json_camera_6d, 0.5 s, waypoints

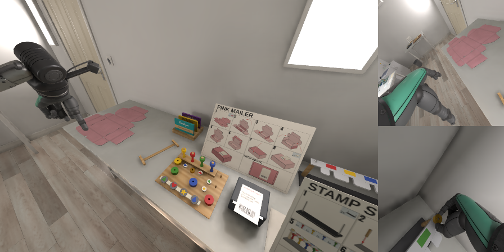R 776 223 429, 1 80 59, 96 16 -23, 8, tips 11 29 124, 16 61 125, 6 44 65, -10 41 57, -22 41 52. L -385 -14 442, 1 81 59, 84 32 -45, 96, tips 15 12 123, 24 -106 124, 6 -107 125, -10 -40 66, -21 -39 59. Base. Head 9 31. Camera 569, -1 -81 -58
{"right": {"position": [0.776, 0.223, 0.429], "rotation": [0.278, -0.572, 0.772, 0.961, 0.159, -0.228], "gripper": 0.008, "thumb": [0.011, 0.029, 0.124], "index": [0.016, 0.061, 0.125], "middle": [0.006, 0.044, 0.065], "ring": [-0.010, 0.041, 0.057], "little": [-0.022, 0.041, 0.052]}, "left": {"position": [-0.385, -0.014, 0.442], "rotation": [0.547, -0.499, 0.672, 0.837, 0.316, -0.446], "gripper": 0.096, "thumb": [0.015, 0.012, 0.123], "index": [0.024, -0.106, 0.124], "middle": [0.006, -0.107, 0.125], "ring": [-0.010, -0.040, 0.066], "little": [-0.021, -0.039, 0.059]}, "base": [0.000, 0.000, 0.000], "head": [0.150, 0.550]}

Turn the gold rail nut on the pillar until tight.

{"right": {"position": [0.777, 0.223, 0.431], "rotation": [0.470, -0.526, 0.709, 0.883, 0.271, -0.384], "gripper": 0.000, "thumb": [0.020, 0.047, 0.119], "index": [0.017, 0.050, 0.121], "middle": [0.006, 0.045, 0.063], "ring": [-0.010, 0.043, 0.056], "little": [-0.021, 0.041, 0.052]}, "left": {"position": [-0.384, -0.014, 0.443], "rotation": [0.547, -0.498, 0.673, 0.837, 0.316, -0.446], "gripper": 0.096, "thumb": [0.016, 0.012, 0.123], "index": [0.024, -0.106, 0.124], "middle": [0.005, -0.106, 0.125], "ring": [-0.010, -0.040, 0.066], "little": [-0.021, -0.039, 0.059]}, "base": [0.000, 0.000, 0.000], "head": [0.148, 0.550]}
